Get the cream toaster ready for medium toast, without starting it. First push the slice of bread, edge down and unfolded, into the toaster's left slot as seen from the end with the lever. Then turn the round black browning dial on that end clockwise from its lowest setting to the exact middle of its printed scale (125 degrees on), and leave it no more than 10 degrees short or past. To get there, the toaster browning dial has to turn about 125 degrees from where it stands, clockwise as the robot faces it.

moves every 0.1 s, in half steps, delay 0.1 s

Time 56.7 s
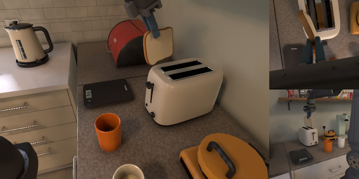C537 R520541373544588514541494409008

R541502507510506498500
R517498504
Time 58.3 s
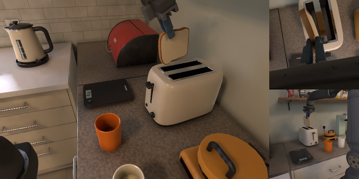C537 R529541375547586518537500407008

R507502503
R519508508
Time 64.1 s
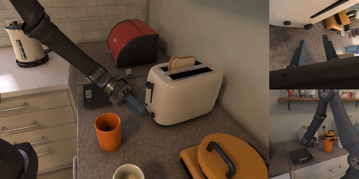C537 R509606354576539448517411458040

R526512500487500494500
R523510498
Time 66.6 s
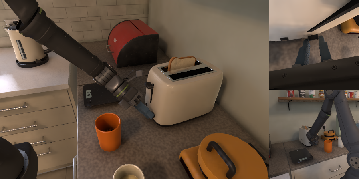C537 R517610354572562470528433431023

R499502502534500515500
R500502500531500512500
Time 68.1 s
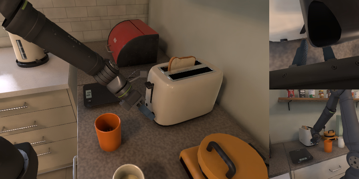C537 R517610354568571482533449421033

R501498498464500484500
R500500500465502487500
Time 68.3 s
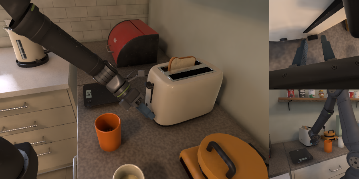C537 R517610354571564473529437428033

R500500500465504489500
R500498500465506489500
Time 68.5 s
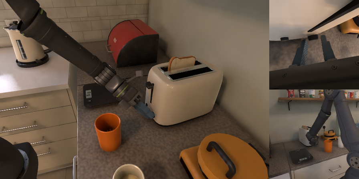C537 R517610353574557464526427437033

R500498500465508489500
R500498500465506489500
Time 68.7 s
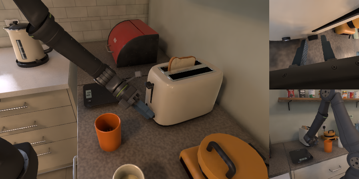C537 R517609353575549455521418446033

R500498500468504489500
R500498500474502491500
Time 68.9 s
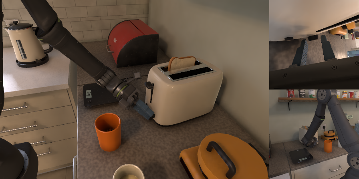C537 R517609353576540448517411457033

R500500500482500493500
R500500500493500497500
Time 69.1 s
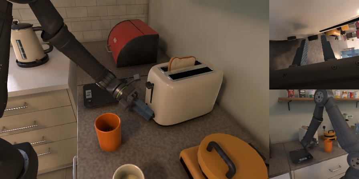C537 R517609353576533445514407465033

hold
hold
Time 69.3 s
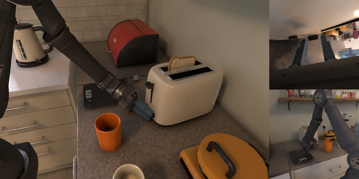C537 R517609354577531444513407467033

R500500500500500500480
hold
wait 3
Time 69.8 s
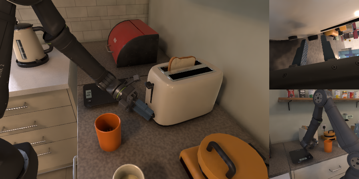C537 R517609354577531444513407467033

hold
hold
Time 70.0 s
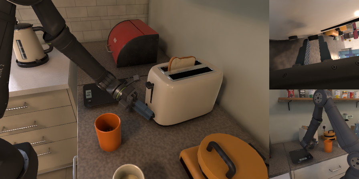C537 R517609354577531444513407467023

hold
R500500500506500502500
R500500500512500504500
R500500500521498506500
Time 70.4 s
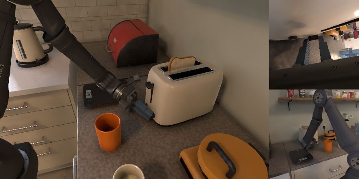C537 R517609354577532444514407465023

R500502500528498510500
R500502500534496509500
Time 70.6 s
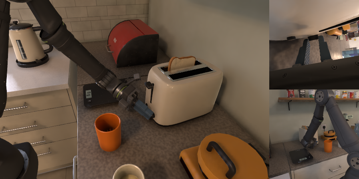C537 R517609354576538447517410459023

R501502498536494509500
R500502500536494509500
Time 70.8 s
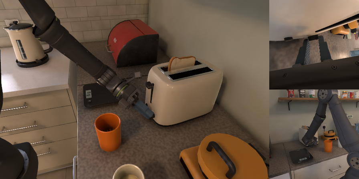C537 R517609354575547454521417448023

R500502500535496511500
R500502500535498513500
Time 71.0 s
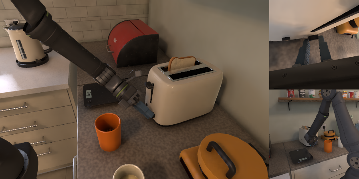C537 R517610354574556463525426438023

R500502500535498513500
R500502500534500515500
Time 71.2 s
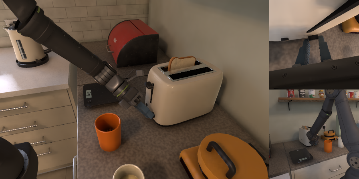C537 R517610354572564471528436429023

R500502500530500514500
R500502500524500509500
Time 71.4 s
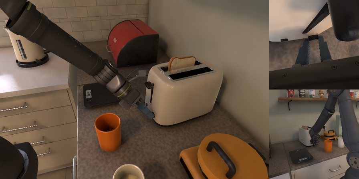C537 R517610354568571481532448421023

R500502500516500505510
hold
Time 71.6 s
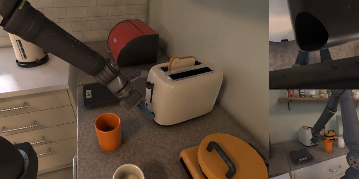C537 R517610354565575488534457416023

hold
hold
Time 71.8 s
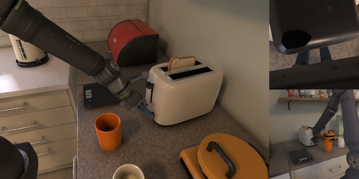C537 R517610354564576491534460415023

hold
R501500498494500498500
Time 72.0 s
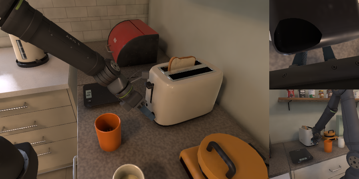C537 R517610354564576490534460415033

R501500498488500496500
R500500500478500492500
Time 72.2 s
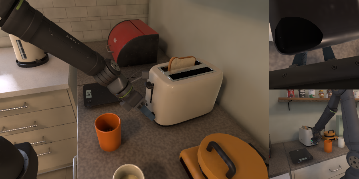C537 R517610354565575489534458416033

R498498499469500488500
R500498500466500485500
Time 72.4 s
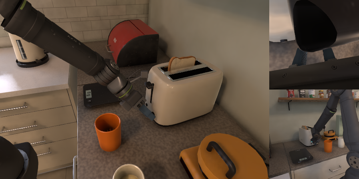C537 R517610354567573484533452419033

R501498498466500485500
R501500498465502487500
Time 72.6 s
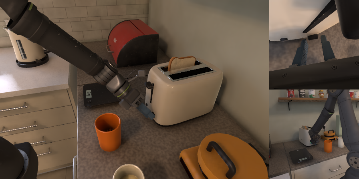C537 R517610354570566475530440426033

R501498498463504488500
R500498500465506489500
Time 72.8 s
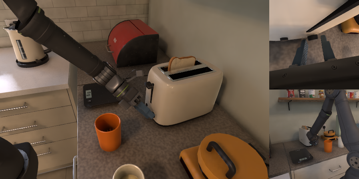C537 R517610353573559466527429435033

R500498500466506491500
R500500500465506489500
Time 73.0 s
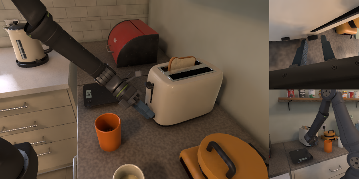C537 R517609353575551458522420444033

R500498500468504489500
R499500502474502491500
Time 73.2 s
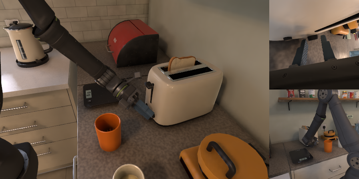C537 R517609353575542450518413454033

R500500500482502493500
R500500500
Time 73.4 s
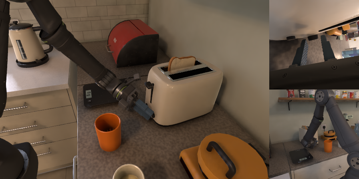C537 R517609353576534445515408463033

R500498500497500497500
hold
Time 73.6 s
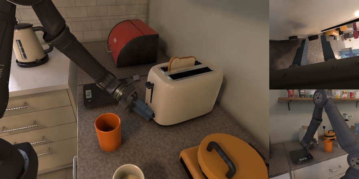C537 R517609354576531444514407467033

R500502500500500500480
hold
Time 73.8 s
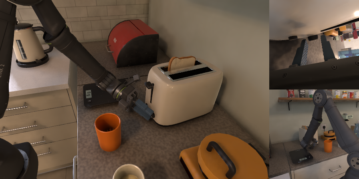C537 R517609354577531444513406467033

hold
hold
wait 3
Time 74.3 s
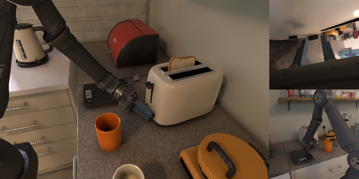C537 R517609353577531444513407467033

hold
hold
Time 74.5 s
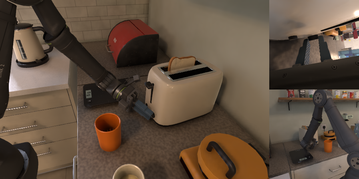C537 R517609353577531444513407467022

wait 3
R500500500506500502500
R500500500512500504500
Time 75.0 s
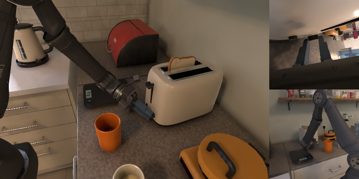C537 R517609353577531444513407467022

R500500500519498508500
R500502500526496509500
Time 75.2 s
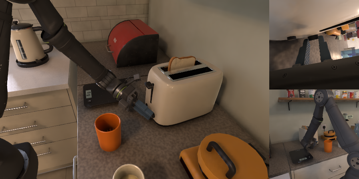C537 R517609353576536446515409461022

R500502500532494511500
R500502500534494509500
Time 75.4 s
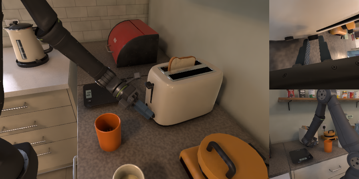C537 R517609354575544452519415452022

R500502500532494508500
R500502500529496508500
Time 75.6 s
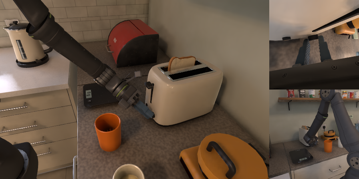C537 R517610354575553460523422442022

R500500500524498509500
R500500500515500504500
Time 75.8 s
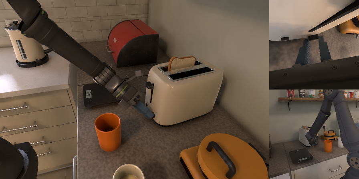C537 R517610354573559467527430434022

R500500500506500502500
hold
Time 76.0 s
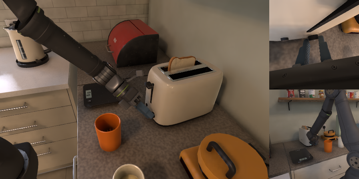C537 R517610354573561469528433431022

R500500500500500500500
hold
R500500500500500500511
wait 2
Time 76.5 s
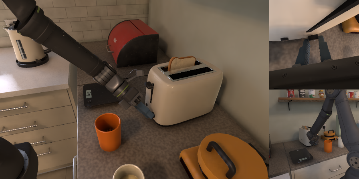C537 R517610354572562470528433431022

hold
hold
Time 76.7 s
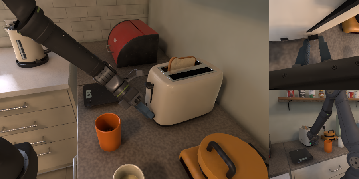C537 R517610354572562470528433431032

hold
hold
R494494501503500500500
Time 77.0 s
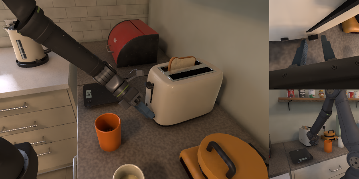C537 R517610354572562470528433431033

R487488500506500502504
R473474496509500505500
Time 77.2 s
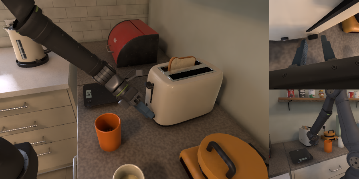C537 R516609354572562470528434430038

R464460491513500506510
R451444484516500505500
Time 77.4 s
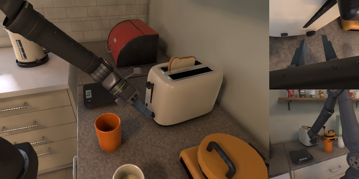C537 R513606353571565473529438427046

R446436477515500507509
R447434473513500506500
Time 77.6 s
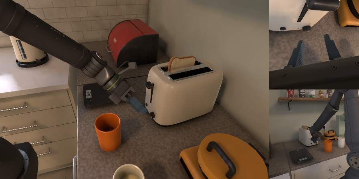C537 R507599351570568477530443424056

R453440475513500506504
R462454480509500505500
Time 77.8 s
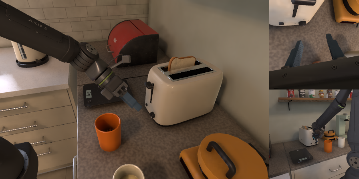C537 R502592348569570481532447421061

R477472487505500504500
R489488494
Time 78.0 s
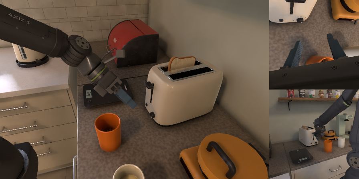C537 R498588347567572483533450420060

hold
R500500500
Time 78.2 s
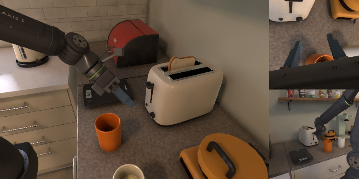C537 R497587346567572483533451419060

hold
hold
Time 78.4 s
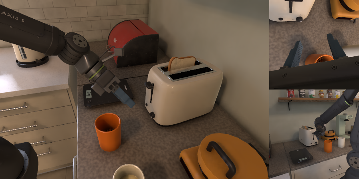C537 R497587346567572483533451419060

hold
hold
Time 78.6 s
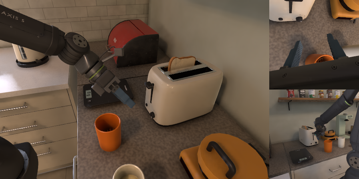C537 R497587346567572483533451419060

hold
hold
